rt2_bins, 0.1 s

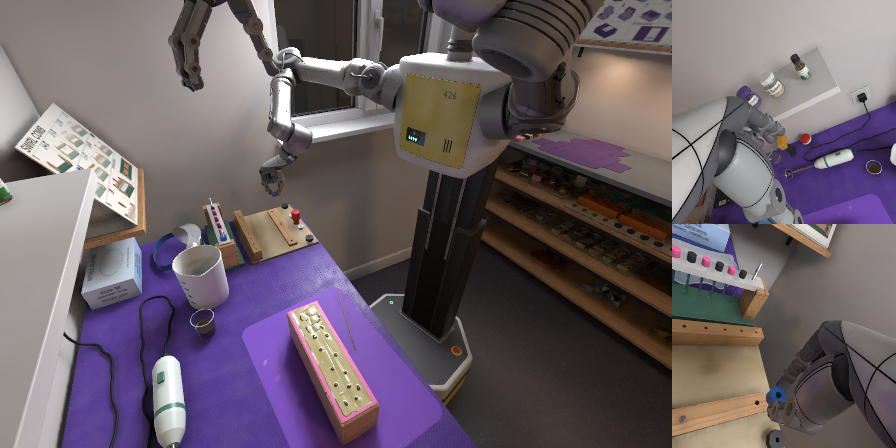R 389 -454 115, 0 0 -100, 58 -81 0, 6, tips 16 34 134, 17 65 136, 7 48 71, -10 44 63. L 675 -6 606, 0 0 -100, -100 0 0, 104, tips 9 10 133, 25 -112 135, 6 -113 135, -11 -113 131. Base. Camera 893 461 687, -54 -61 -58, -74 67 -1

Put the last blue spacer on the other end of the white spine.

0 144 121 133 128 128 135 255 128 128 128 128 128 128 128 128 128 128 128 128 128 128 128 128 128 128 0 128 128 128 128 128 128 128 128 128 128 128 128 128 128 128
